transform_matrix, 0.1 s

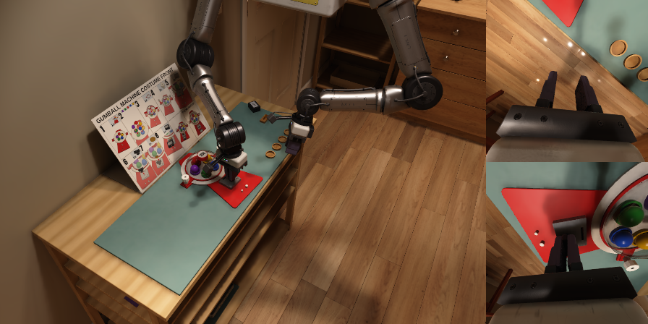R 409 -7 60, 0 0 -100, -9 -100 0, 7. L 262 142 138, 28 -12 -95, -88 -43 -21, 34. Base. Camera 1185 494 999, -62 -37 -69, -51 86 0
right matrix: 0.996 -0.090 -0.003 0.409 -0.090 -0.996 -0.001 -0.007 -0.003 0.001 -1.000 0.060; gripper: 0.007
left matrix: 0.389 -0.877 0.283 0.262 -0.893 -0.435 -0.119 0.142 0.228 -0.206 -0.952 0.138; gripper: 0.034
base: 0.000 0.000 0.000

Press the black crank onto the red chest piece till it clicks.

right matrix: 0.996 -0.088 -0.004 0.409 -0.088 -0.996 -0.001 -0.007 -0.004 0.002 -1.000 0.055; gripper: 0.000
left matrix: 0.389 -0.877 0.283 0.262 -0.893 -0.435 -0.120 0.142 0.228 -0.206 -0.952 0.138
